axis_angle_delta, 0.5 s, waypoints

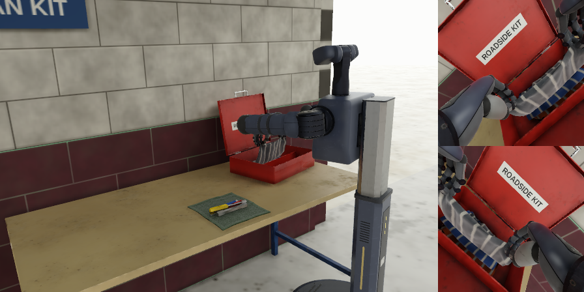R 553 -358 178, 20 3 -98, 97 15 21, 0, tips 17 44 122, 21 59 126, 5 56 125, -13 51 121, -28 53 109. L 564 -154 179, 21 -5 -98, -95 24 -21, 0, tips 16 -48 121, 21 -59 125, 4 -55 123, -13 -53 122, -28 -55 109. Base. Camera -572 1469 697, 65 -72 -25, -75 -66 -4

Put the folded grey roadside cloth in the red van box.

right position: 9.3 -0.4 -7.7; rotation: -0.23 0.97 0.06 4.5; thumb: 0.2 2.3 -1.2; index: -0.1 -1.8 -0.7; middle: 0.0 -0.7 -0.3; ring: 0.0 0.0 0.0
left position: 9.2 -0.5 -7.7; rotation: 0.26 0.97 -0.04 4.6; gripper: 0.0; thumb: 0.2 -1.9 -1.1; index: -0.1 1.7 -0.7; middle: 0.0 0.4 -0.2; ring: 0.0 0.0 0.0; little: 0.0 0.0 0.0
